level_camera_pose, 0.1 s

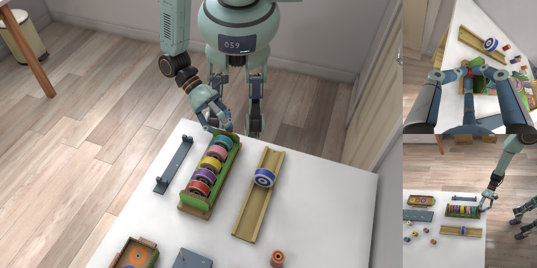R 31 705 617, 58 50 -65, -63 -22 -74, 13, tips 0 -13 145, 13 5 145, -15 6 146. Camera 757, -5 76 65, 100 6 0
R508676404558550435437478426013t500500500i500500500m500500500

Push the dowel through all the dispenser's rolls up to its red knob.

R508676404558550435437478426022t500495500i505503500m495504500
